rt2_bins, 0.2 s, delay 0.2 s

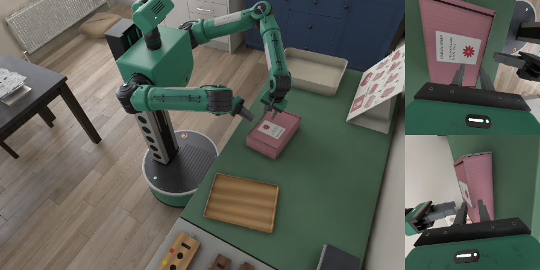R 513 46 86, 92 -17 -36, -36 6 -93, 26. L 600 58 136, -17 2 -98, -97 18 17, 36. Base. Camera 839 -851 1135, -37 52 -77, 88 46 -11

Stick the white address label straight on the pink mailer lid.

0 127 128 144 132 150 128 93 142 156 143 128 128 128 93 128 128 128
